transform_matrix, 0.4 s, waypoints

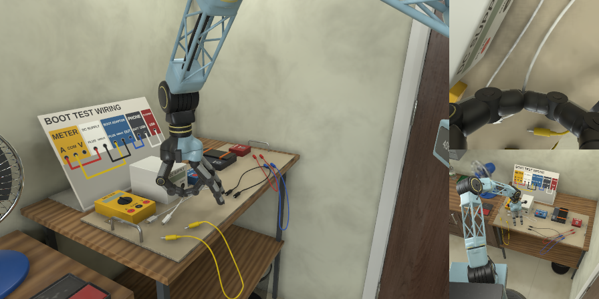R 755 -120 58, -2 -1 -100, -97 -24 2, 0, tips 0 -12 159, 30 101 173, 0 7 161, -30 102 173. Base. Camera 449 605 452, 24 -92 -32, -97 -26 0
matrix: 0.242 -0.970 -0.015 0.755 -0.970 -0.241 -0.013 -0.120 0.009 0.018 -1.000 0.058; gripper: 0.000; thumb: 0.000 -0.012 0.159; index: 0.030 0.101 0.173; middle: 0.000 0.007 0.161; ring: -0.030 0.102 0.173
base: 0.000 0.000 0.000

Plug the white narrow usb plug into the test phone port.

matrix: 0.669 -0.744 -0.012 0.735 -0.744 -0.668 -0.023 -0.134 0.009 0.025 -1.000 0.125; thumb: 0.000 -0.007 0.156; index: 0.030 0.100 0.174; middle: 0.000 -0.001 0.157; ring: -0.030 0.100 0.174
